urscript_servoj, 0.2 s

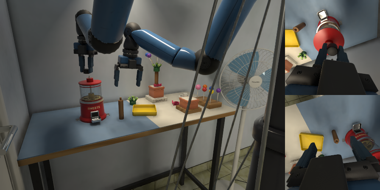R joints -27 14 102 0 -109 -137, 488 -10 196, 12 6 -99, 27 96 10, 94. L joints -11 39 73 -3 -108 144, 651 113 251, 7 3 -100, 72 69 7, 30. Torso joints 845. Camera -177 426 373, 75 -59 -28, -62 -79 -1
servoj([-0.4648, 0.2519, 1.7868, 0.0044, -1.9025, -2.3942]) # right
rq_move(0) # right
servoj([-0.1946, 0.6772, 1.2783, -0.0455, -1.8874, 2.5094]) # left
rq_move(174) # left
set_torso([0.845])

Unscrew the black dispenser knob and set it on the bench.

servoj([-0.1751, 0.5780, 1.4472, -0.0754, -1.8585, 2.1185]) # left
rq_move(200) # left
